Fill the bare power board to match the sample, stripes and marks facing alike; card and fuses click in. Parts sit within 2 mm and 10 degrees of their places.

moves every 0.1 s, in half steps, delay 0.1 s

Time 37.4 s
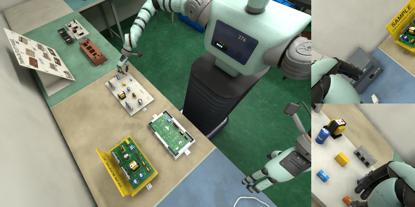C561 R436679412497600497422496438013t513527604i518552605m504552605e493613488 L556603257500600500579500562081t513510603i518411604m503410605e648570275

hold
hold
hold
R504496499
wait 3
R500506500
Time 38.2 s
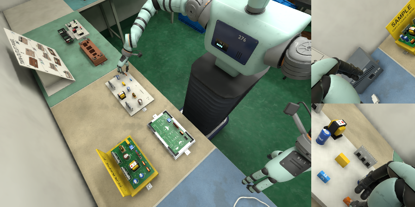C561 R437678412497600497422496438013t513527604i518552605m504552605e493613488 L556603257500600500579500562081t513510603i518411604m503410605e648570275

R500516500t500503500i500497500m500498500
R502520500t500505500i500495500m500496500
R502518500
Rt500505500i499495500m500496500
R502500500t500504500i499495500m500496500
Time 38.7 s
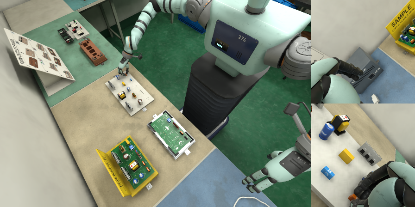C561 R436683412497600497422496438006t513530604i518549605m504549605e494617487 L556603257500600500579500562081t513510603i518411604m503410605e648570275

Rt500501500i500495500m500496500
Rt500501499i500498499m500501500
Rt500507497i500496498m500500499
R502496500t501512496i499494497m500499499
R502484500t501514495i499492497m500496498
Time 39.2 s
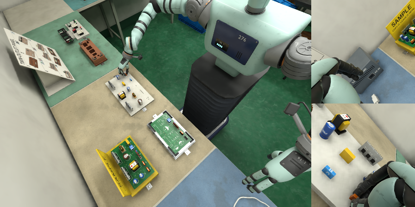C561 R436683412497600497422496438003t513531604i518546606m504547605e494617487 L556603257500600500579500562081t513510603i518411604m503410605e648570275

R502468502
R502448500t502512496
R507434493
R524444470
R543462448
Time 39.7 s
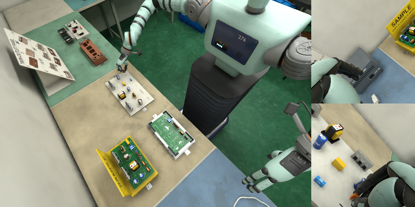C561 R437673411497600497422496438001t513533604i517546606m503547605e493609488 L556603257500600500579500562081t513510603i518411604m503410605e648570275

R554478433
R562492425
R565496421
R565496421
R565496421
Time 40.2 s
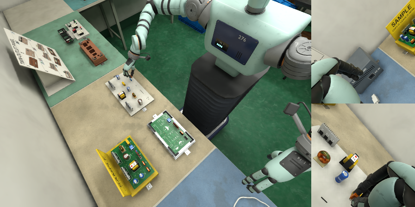C561 R452668392497600497422496438001t513533604i517546606m503547605e488619481 L556603257500600500579500562081t513510603i518411604m503410605e648570275

R565496421
R564496423
R564498423
R565498421
R565496421
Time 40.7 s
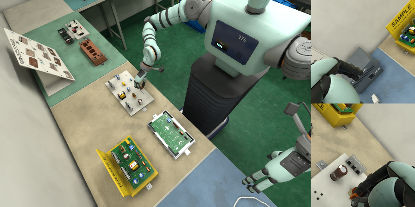C561 R469668370497600497422496438001t513533604i517546606m503547605e484635460 L556603257500600500579500562081t513510603i518411604m503410605e648570275

R564496423
R564498423
R564498423
R564496423
R564496423
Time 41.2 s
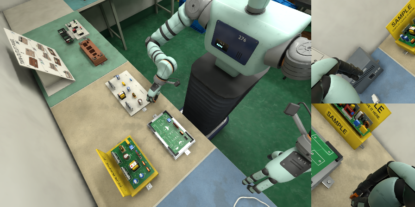C561 R487668347497600497422496438001t513533604i517546606m503547605e486647432 L556603257500600500579500562081t513510603i518411604m503410605e648570275

R564498423
R562496425
R562496425e538498414
R564498425e537490418
R564498425e541484420
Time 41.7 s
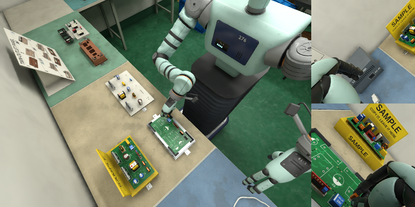C561 R504668325497600498422496438001t513533604i517546606m503547605e497651406 L556603257500600500579500562081t513510603i518411604m503410605e648570275

R562496425e542480423
R560498426e543474427
R551510437e536474442
R540520453e517470456
R521526478e497474477
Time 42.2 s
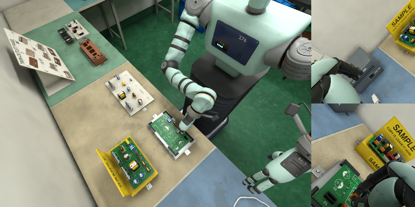C561 R521669304496600498422496438001t513533604i517546606m503547605e509645385 L556603257500600500579500562081t513510603i518411604m503410605e648570275

R503526496t501511496i500491496e489488496
R497514504
R497502504
hold
hold
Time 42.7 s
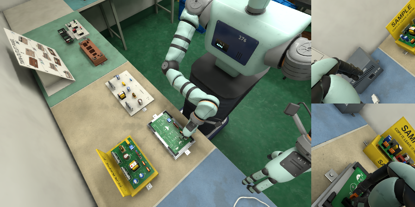C561 R524675300497600497422496438001t513533604i519545605m503547605e508642382 L556603257500600500579500562081t513510603i518411604m503410605e648570275

hold
hold
R499498504
R499498506
hold
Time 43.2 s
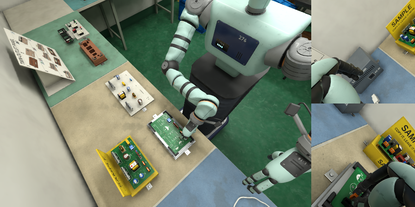C561 R524675300497600497422496438001t513533604i519545605m503547605e508642382 L556603257500600500579500562081t513510603i518411604m503410605e648570275

hold
R500496502
hold
R502498502500506502500
R503502505497514505500e514500493
R501504504496514507500e506494491
R502506502
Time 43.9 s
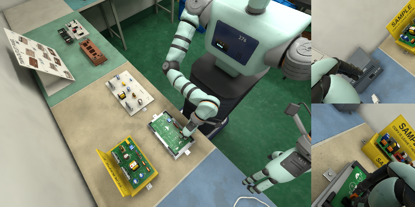C561 R523675301495600496419494442001t513533604i519545605m503547605e509642382 L556603257500600500579500562081t513510603i518411604m503410605e648570275

R502506502e495492495
R499506504
hold
R500504502
hold
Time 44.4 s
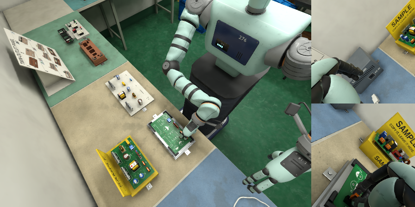C561 R524677301493600496417492444000t512533604i519545605m503547605e509641381 L556603257500600500579500562081t513510603i518411604m503410605e648570275

hold
R499504504t503514495i498490496m501495498
R499508504t504522490i498485493m501492496
R499512504t505525488i498483492m500491496
R499516504
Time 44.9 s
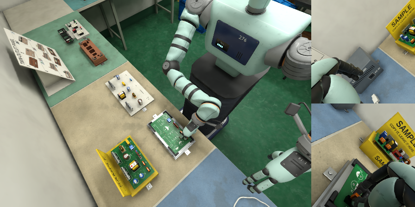C561 R524677301493600496417492444000t512533604i517545605m504547604e509641381 L556603257500600500579500562081t513510603i518411604m503410605e648570275

R499516504
Rm501491496
R498504502
R498500502
R499494504
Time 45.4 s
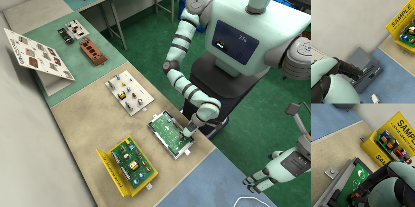C561 R524678300493600496417492444000t512533604i517545605m503546604e509641381 L556603257500600500579500562081t513510603i518411604m503410605e648570275

R499492504
R500492502
hold
hold
hold
